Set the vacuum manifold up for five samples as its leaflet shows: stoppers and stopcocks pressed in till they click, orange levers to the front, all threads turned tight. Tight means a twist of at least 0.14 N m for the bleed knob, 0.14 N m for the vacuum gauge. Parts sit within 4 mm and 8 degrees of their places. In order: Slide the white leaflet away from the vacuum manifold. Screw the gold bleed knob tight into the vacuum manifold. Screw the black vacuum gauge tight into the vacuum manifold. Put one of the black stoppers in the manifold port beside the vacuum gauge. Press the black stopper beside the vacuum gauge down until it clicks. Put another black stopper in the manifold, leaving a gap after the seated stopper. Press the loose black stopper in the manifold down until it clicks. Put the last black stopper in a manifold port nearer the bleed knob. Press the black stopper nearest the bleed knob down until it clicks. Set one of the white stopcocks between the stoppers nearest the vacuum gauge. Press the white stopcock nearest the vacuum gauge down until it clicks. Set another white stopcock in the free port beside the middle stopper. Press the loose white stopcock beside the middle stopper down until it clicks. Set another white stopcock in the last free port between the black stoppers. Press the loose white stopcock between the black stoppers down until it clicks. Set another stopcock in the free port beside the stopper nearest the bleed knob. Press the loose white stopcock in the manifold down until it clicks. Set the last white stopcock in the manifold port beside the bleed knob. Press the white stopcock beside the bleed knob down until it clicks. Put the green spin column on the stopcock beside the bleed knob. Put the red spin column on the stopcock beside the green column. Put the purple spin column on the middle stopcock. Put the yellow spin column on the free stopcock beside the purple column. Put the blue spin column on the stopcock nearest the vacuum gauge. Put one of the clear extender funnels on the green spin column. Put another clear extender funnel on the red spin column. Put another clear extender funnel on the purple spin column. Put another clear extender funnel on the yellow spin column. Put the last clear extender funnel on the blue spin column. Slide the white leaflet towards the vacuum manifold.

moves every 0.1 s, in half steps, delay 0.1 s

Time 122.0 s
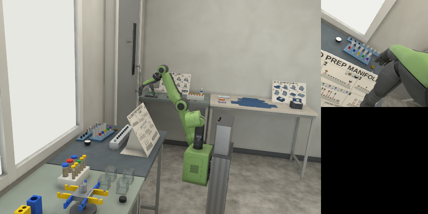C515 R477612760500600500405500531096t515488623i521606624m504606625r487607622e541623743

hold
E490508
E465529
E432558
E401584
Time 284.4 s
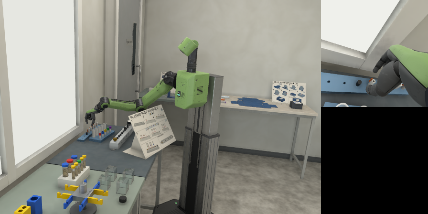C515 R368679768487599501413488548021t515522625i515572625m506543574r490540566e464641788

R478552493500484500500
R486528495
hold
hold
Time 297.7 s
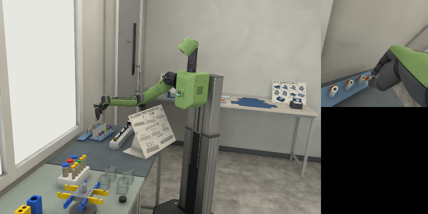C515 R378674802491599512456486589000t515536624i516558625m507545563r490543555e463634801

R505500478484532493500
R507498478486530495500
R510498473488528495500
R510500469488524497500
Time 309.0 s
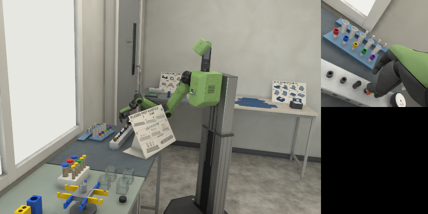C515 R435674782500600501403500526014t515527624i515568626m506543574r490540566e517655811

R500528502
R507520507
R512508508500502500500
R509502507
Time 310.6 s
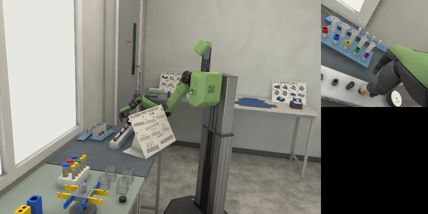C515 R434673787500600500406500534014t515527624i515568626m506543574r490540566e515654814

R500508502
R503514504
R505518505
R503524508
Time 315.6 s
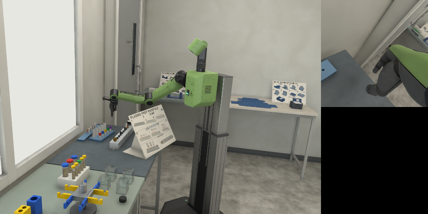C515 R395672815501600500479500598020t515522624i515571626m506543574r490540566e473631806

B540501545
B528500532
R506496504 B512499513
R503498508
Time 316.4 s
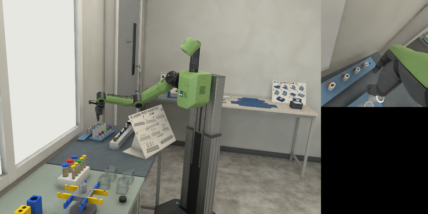C515 R380672791501600500470500595020t515522624i515571626m506543574r490540566e458631789

hold
hold
hold
hold
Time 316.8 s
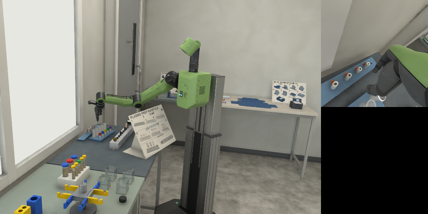C515 R380672790501600500470500595020t515522624i515571626m506543574r490540566e458631789

R488514521500502500500 B500500500
R478526546500504500500
R468534563500500500500
R468538569500496500500
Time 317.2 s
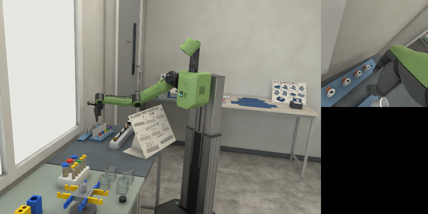C515 R376677798501600500471500596020t515522624i515571626m506543574r490540566e457629789

R471536560500492502500
R478526544500490502500
R488512525
R497504510
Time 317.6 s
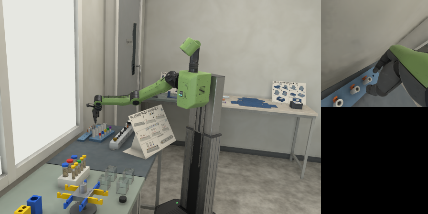C515 R371682808501600500466501594020t515522624i515571626m506543574r490540566e454625789

hold
hold
R500514498500496500500t500504500i500495500
R500530498500492500500t500512500i500487500
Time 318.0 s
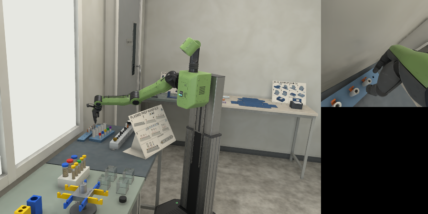C515 R371683808500600500465500594019t515523624i515570626m506543574r490540566e454626789

R502532498500490500500t500512500i501487500
R502524500500492500500t500511500i500493500
R502512500500496500500t500504500i501496500
Rt500500499i500497499
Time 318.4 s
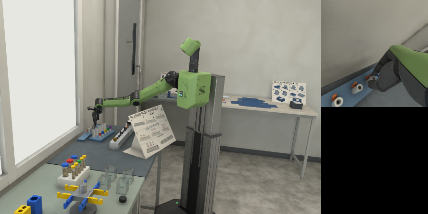C515 R371689808501600500460500592002t515535625i516560626m506543574r490540566e455627789

Rt500503498i501491497m500500499r500500499
R500502500t501509497i502488496m500500497r500500497
Rt501513496i502488496
Rm500500497r500500497
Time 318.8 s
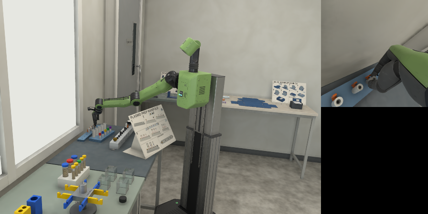C515 R371689808501600500460500592001t515534624i516556625m506544572r490541563e455627789

Rm500500497r500500497
R500498498m500500497
R500484498500504500500m500500497r500500497
R502468498500510500500
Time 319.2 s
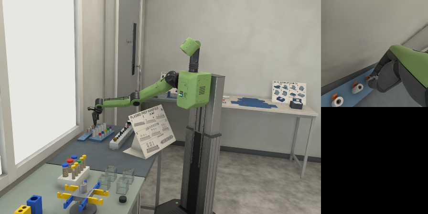C515 R372688808501600500461500592001t515535624i516557625m506544569r490541560e455627789

R507456487500514500500t502512496m500500497r500501497
R514452473500516500500
R521444462500518500500m500500497r500501498
R526436454500518500500
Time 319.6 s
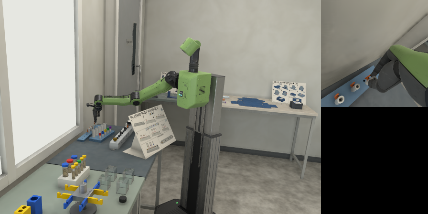C515 R374677803500600500472500596000t515535624i516557625m506544566r490542557e455627790

R531430448500514500500m500501497r500501499
R533432445
R531452448
R526476454500496498500
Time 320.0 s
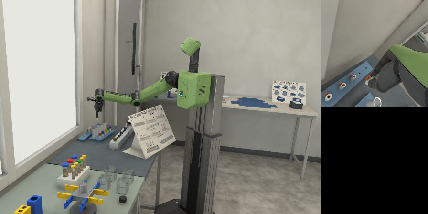C515 R380664792500600500478500598001t515535624i516557625m506545563r490543556e456628790

R517492471
hold
hold
hold
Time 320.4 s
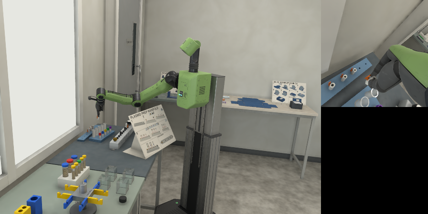C515 R383663789500600500476500597001t515535624i516557625m506545563r490543556e457630789

B499500499
R500500498500500500500 B490500490
B475501475
R504496506 B460501459
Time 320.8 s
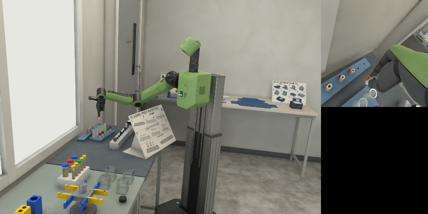C515 R387664796501600501479500598001t515535624i516557625m506545563r490543556e462630796

R509494515 B453502452
B455502454
B465501465
R491502488 B481500483
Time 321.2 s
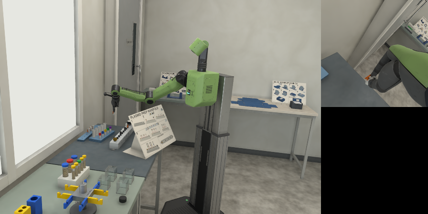C515 R412663832500600500492500600001t515535624i516557625m506545563r490543556e485629819

R491504487
hold
hold
hold
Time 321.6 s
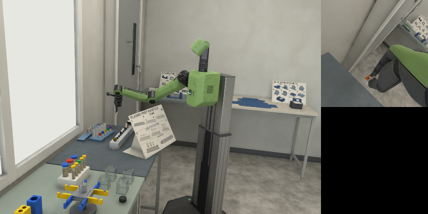C515 R412664832501600500493500600001t515535624i516557625m506545563r490543556e486630820

hold
hold
hold
R498500498
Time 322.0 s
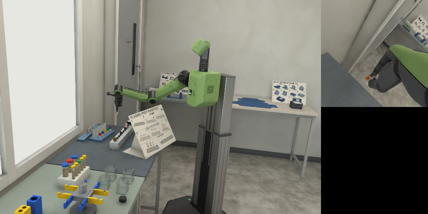C515 R412663832501600500493500600001t515535624i516557625m506545563r490543556e486630820

hold
hold
R508500481500494500500
R516500454500486500500
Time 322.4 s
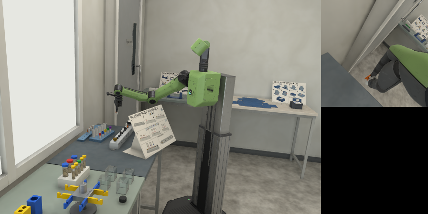C515 R413663831500600500491500600001t515535624i516557625m506545563r490543556e487630820

R525500434500476500500
R526498428500470500500
R526500430500466500500
R523500436500464500500
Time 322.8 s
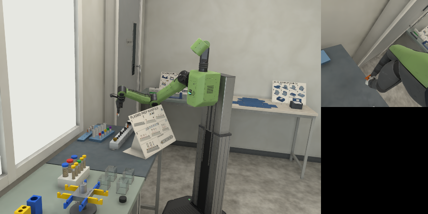C515 R418663817500600500471500596001t515535624i516557625m506545563r490543556e492637819

R519502440500464498500
R519502442500464498500
R519500442500464500500
R519500444500464500500
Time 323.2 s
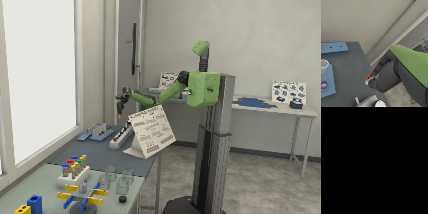C515 R423663804500600501446500584001t515535624i516557625m506545563r490543556e496642818

R519500444500466500500
R517500444498466500500
R517502444500464500500
R519504444500464500500t503511497i502488496
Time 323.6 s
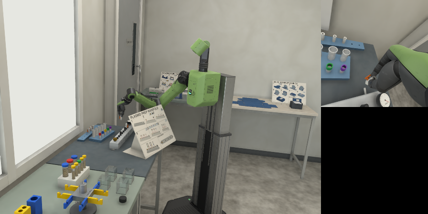C515 R427663793500600501426500567001t515535624i516557625m506545563r490543556e500646816

R519504444500464500500
R519506442500464498500
R519510442500464500500
R521512442498464500500
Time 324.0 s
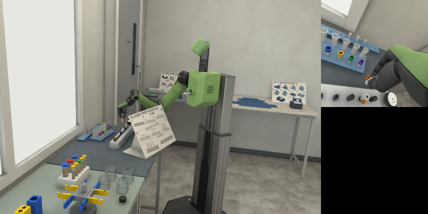C515 R431665781500600501411500545001t516535624i516556625m506545563r490543556e504651811

R521518442500466500500
R519524444500466500500
R516532454500472500500
R511538467500478500500
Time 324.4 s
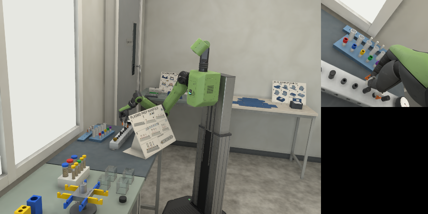C515 R435670770500600501402500522001t516535624i516556625m506545563r490543556e510655806

R506528481500488500500
R501512494
hold
hold
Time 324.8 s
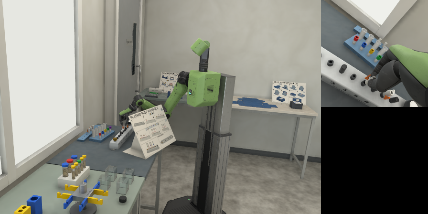C515 R435673768500600501401500516001t516535624i516556625m506545563r490543556e512657806

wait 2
R498500500
R496500500
R496502500
R498506500
R500508500500500500500
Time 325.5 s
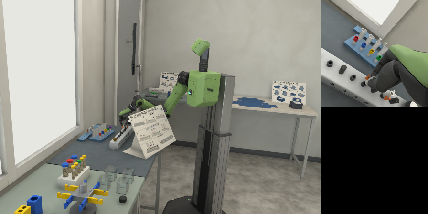C515 R435674768500600501401500516001t516535624i516556625m506545563r490543556e512657806

R502510498
R502510498500498500500t501511496
R502508496
R500504496500498500500
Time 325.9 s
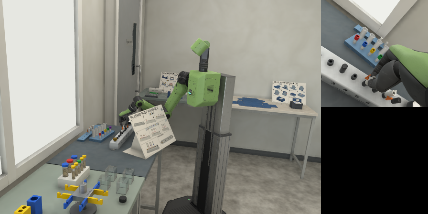C515 R435676768500600500401500516001t516535624i516556625m506545563r490543556e513657806

hold
hold
hold
hold
R502500500t501509498i502491497
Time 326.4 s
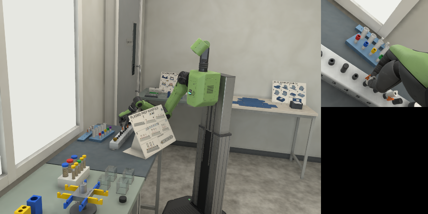C515 R435676768500600500401500515001t516535624i516556625m506545563r490543556e513657805

R502502500t500503499i500497499
Rt500499500i500501500
R500500500t500498500i499502500
R500490500t500497500i499503500
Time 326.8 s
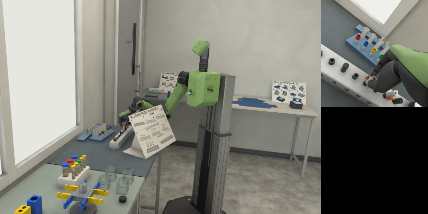C515 R435676768500600500401500515004t515533624i516558626m506545563r490543556e514657805

R500482500500502500500t500496500i499504500
R502486498t500493500i499509500m500499505r500499504
R506498498t500496500m500499504r500498506
R506514500500498500500i500505500m500499507r500498507
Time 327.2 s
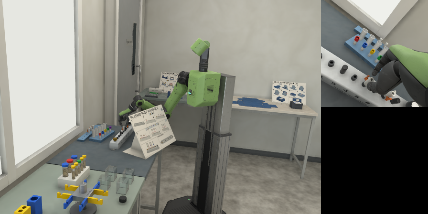C515 R435674767500600500401500516013t515527624i515566626m506544566r490541560e513657805

R506524500500496500500r500499505
R505518494500494500500m500501504r500500504
R507508487500492500500m500501503
R507502485500492500500m500500502
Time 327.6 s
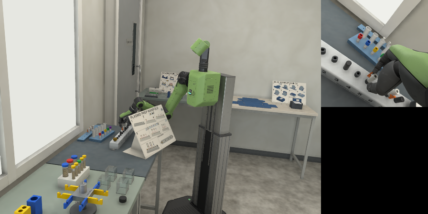C515 R437678766500600500401500512014t515527624i515568626m506544571r490540565e515658805

R509500487500492500500m500500502
R511500489500494500500m500500502
R513500491500494500500m500500502
R513500493500494500500
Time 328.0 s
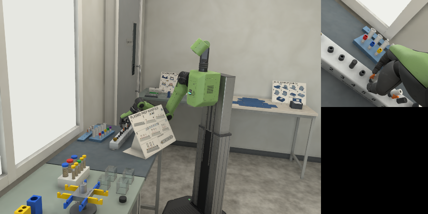C515 R439678764500600500400500507014t515527624i515568626m506544574r490541566e517659804

R513496493
R505486494
R492476495500502500500
R452480500500508500500
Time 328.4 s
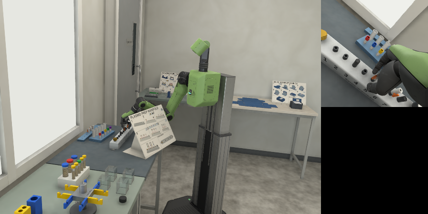C515 R440675763500600500400500505014t515527624i515568626m506544574r490541566e516659803

R420494505500512500500
R438512505
R480524506
R510520505
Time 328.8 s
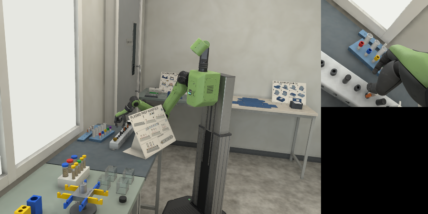C515 R428677764501600500401501511014t515527624i515568626m506544574r490541566e509656800

R521508506
R521502506
R516500505
R510500503
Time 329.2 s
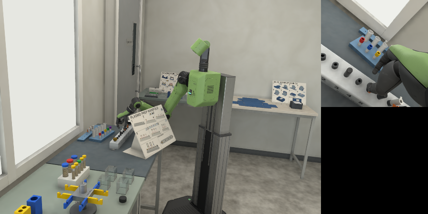C515 R432678765500600500401500511014t515527624i515568626m506544574r490541566e513658803

R504498500
R500486496
R498474494
R496474500500504500500
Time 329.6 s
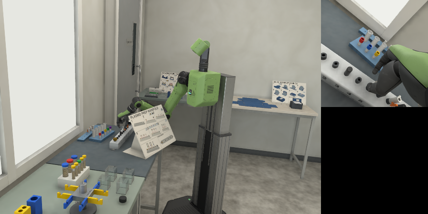C515 R433675765500600500401500511014t515527624i515568626m506544574r490541566e512657802

R495480510500508500500
R492490521500512500500
R488498525500514500500
R491502517
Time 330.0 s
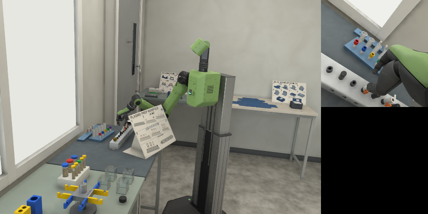C515 R431673768500600500402500519014t515527624i515568626m506544574r490541566e509656804

hold
hold
hold
R500508502
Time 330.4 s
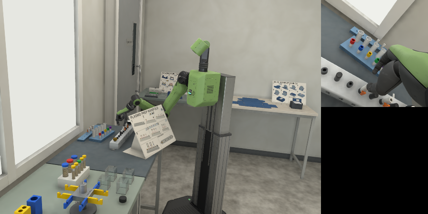C515 R431673769500600500402500520014t515527624i515568626m506544574r490541566e509655804

R500516504
R500518506
R503522508
R501528510t499499501
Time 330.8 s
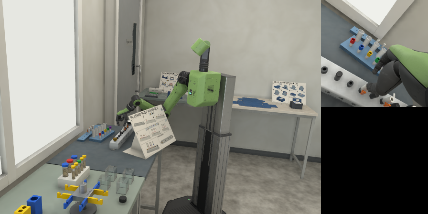C515 R431674769499600500402499520013t516527624i515568626m506544574r490541566e510656805

R499532512
R499534512
Rt500496502
Rt500495502
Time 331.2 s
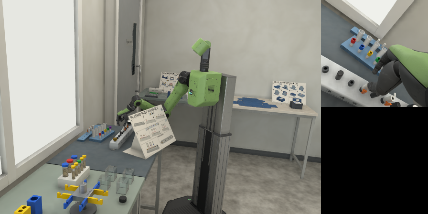C515 R431674768499600499402499519011t514530623i515568626m506544574r490541566e510656804

Rt501494502
R497532516t501489502i499504500
R497522514t502487502
R495508510t502486503i500503500
